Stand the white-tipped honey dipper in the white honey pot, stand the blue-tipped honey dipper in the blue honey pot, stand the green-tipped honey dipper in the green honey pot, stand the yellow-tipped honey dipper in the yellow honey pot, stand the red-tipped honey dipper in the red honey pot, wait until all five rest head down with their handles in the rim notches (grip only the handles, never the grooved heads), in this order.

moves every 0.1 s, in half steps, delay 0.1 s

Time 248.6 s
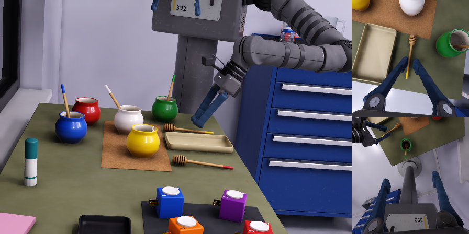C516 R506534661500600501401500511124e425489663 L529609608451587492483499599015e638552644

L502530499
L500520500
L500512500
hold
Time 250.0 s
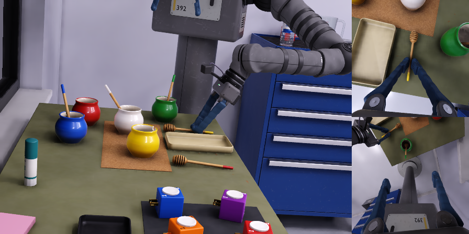C516 R506534661500600501401500511124e425489663 L529613607451587491483500599005e638554645

hold
L500494500
L498480497
L487450477498500497500
L475422459491500489500
L461410435481502474500
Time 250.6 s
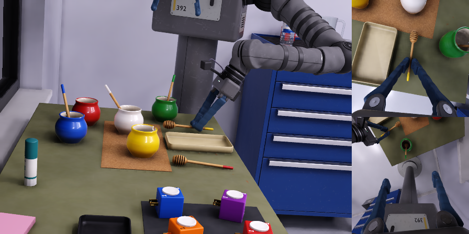C516 R506534661500600501401500511124e425489663 L527606604453588490483502598005e636551641

L455412420471502457500
L451420408464502444500
L450426407460502437500e344372393
L451428404461502435500e329338408
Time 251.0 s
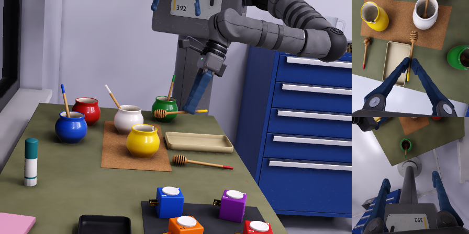C516 R506534661500600501401500511124e425489663 L519592590478594474488524596005e615537624

L452428403464502431500e312316431
L453428400464500428500e293316462
L457430403468500426500e277336499
L459436406469500424500e271382530
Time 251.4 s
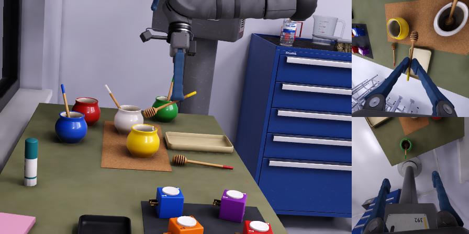C516 R506534661500600501401500511124e425489663 L511581574516588455504545589005e581507616

L461442414472498426500
L465458433477498435500
L470474450483498450500
L480494472489500467500
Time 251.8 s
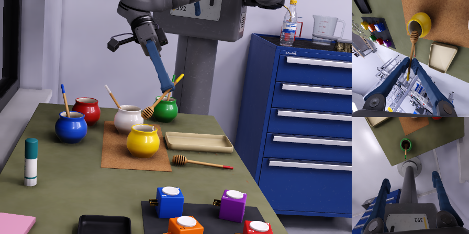C516 R506534661500600501401500511124e425489663 L505573561548568444522552582005e547500625

L489506485495500482500
L495510496
L499508498
hold
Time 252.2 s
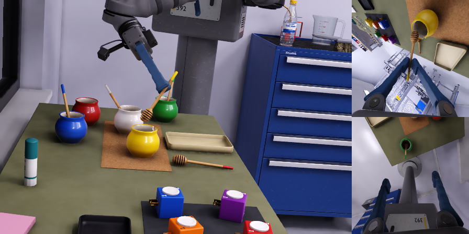C516 R506534661500600501401500511124e425489663 L503573559554562443526552581005e540504628

hold
hold
hold
L498512501
L497526499
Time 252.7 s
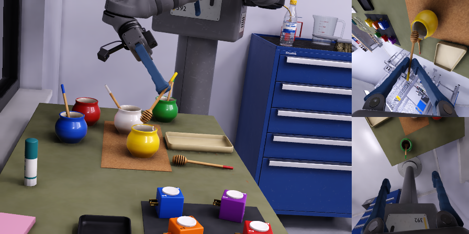C516 R506534661500600501401500511124e425489663 L503574559553562443526552581005e540504628

L496544497498500501500
L495556496
L494562497
L494562497498500501500
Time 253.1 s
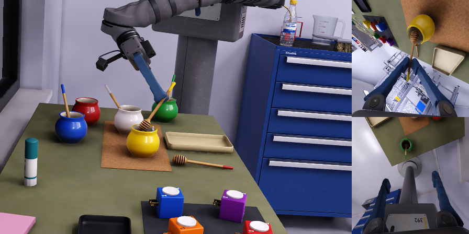C516 R506534661500600501401500511124e425489663 L503582558553562443526552581005e538511629

L494554497
L495546496
L498534497
L499524498
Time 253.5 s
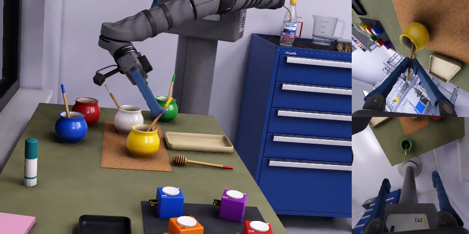C516 R506534661500600501401500511124e425489663 L502591558553562442526553581005e535518631

L498516501
L497508499500500500518
hold
hold
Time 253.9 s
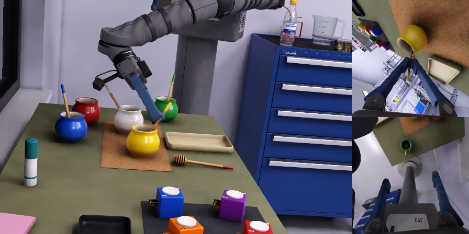C516 R506534661500600501401500511124e425489663 L501593558553562442526553581005e534520632

hold
hold
hold
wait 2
L499492507
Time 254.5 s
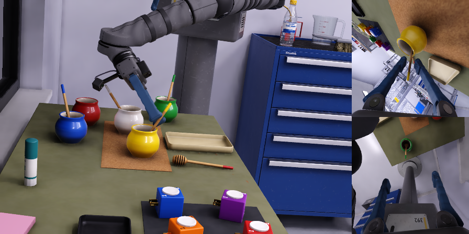C516 R506534661500600501401500511124e425489663 L501593558553562442526553581024e534520632

L501478513500500500491
L504444528501500502500
L514414533504500507500
L539402520513502523500e613390444
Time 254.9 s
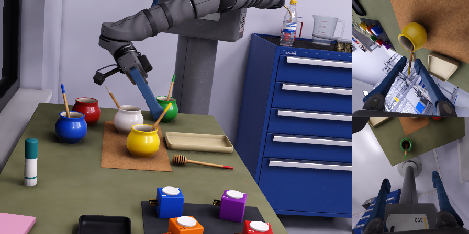C516 R506534661500600501401500511124e425489663 L502585561552563442526553581016e539511629

L564408496525502541500
L583438467536502560500
L587470451541502569500
L590506443545500571500
